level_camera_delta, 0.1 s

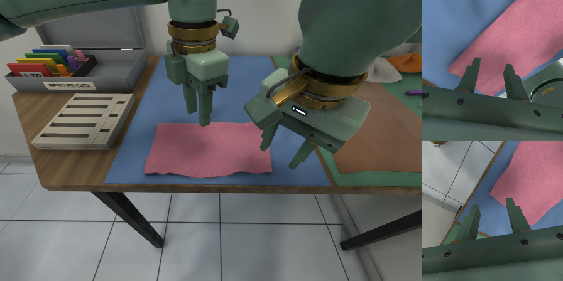R 115 232 179, 0 100 5, -74 -4 68, 43. L -26 224 269, -1 100 -6, 57 -4 -82, 39. Base. Head 0 49. Camera 294, 0 75 66, 100 0 0

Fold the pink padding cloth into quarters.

R497503503502487499500 L518502508499483502500 B500500500 E500500
